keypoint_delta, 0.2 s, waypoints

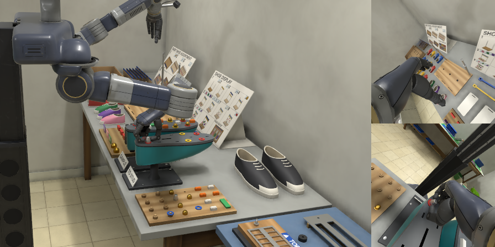R -105 601 1473, -6 100 -2, -88 -6 -46, 10, tips 18 29 107, 18 65 108, 7 43 74, -10 40 65, -21 39 60. L -115 325 2090, 0 100 0, -1 0 -100, 96, tips 15 12 123, 21 -106 124, 4 -106 125, -13 -107 122, -28 -104 102. Base. Camera 753, 2 33 94, 100 -6 0

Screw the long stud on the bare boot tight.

R497500501500499509513499481t500500500m500500500r500500500l500500500 L499500499501499500501499500 B500500500
